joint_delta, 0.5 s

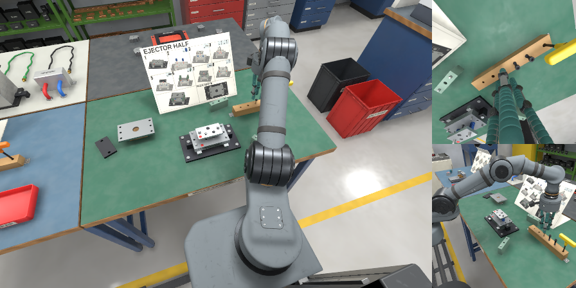R joints 21 5 56 53 -24 84 -60, 647 -270 96, 0 1 -100, 17 -98 0, 27. Torso joints 775. Base. Camera 9 145 748, 54 -18 -82, -31 -95 0

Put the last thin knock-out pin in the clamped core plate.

R500500503495500496501500 B500500500
